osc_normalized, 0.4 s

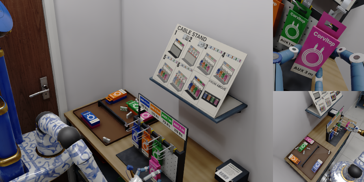R 348 -520 120, 100 -1 1, -1 -100 2, 64, tips 0 -49 147, 30 19 145, -30 19 146. Base. Camera -404 -1342 1290, 51 67 -54, 79 -61 0

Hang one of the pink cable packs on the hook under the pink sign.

[0.110, -0.013, 0.000, 0.004, 0.006, -0.007, 0.32, 0.000, 0.000, 0.000, 0.000, 0.000, 0.000, 0.000, 0.000, 0.000, 0.000, 0.000, 0.000]
